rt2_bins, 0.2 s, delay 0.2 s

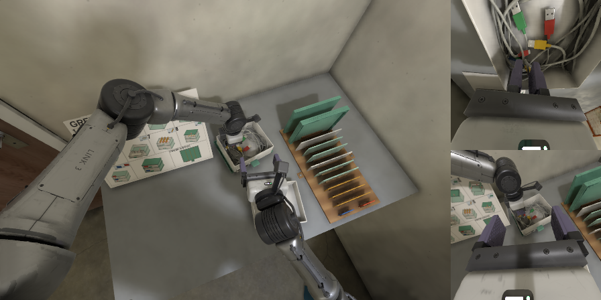R 437 -12 268, 87 38 -32, 40 -92 0, 85. L 577 104 72, 0 0 -100, -84 -54 0, 15. Base. Head 17 66. Camera 217 18 803, 39 12 -91, 30 -95 0

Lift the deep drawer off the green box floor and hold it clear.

0 128 128 128 128 128 128 25 130 124 153 128 128 139 213 128 128 128 128 128
